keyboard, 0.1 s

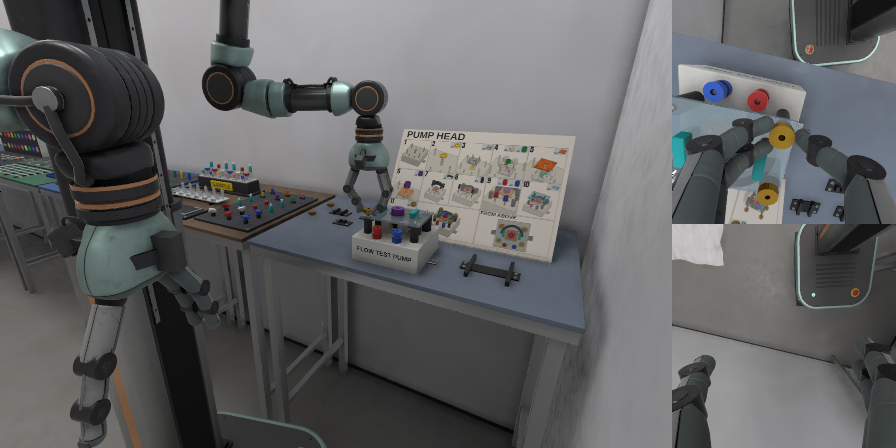R -172 237 270, 0 100 0, 23 0 97, 126, tips 0 -75 146, 12 74 147, -12 74 147. L 69 251 775, 0 100 0, -93 0 37, 19, tips 0 18 145, 12 -18 147, -12 -17 147. Base. Camera 374, -1 35 94, 100 2 0

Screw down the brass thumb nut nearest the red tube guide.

L> e12 x19 thumb 0 -7 -3 index 0 5 -2 middle 0 6 -2
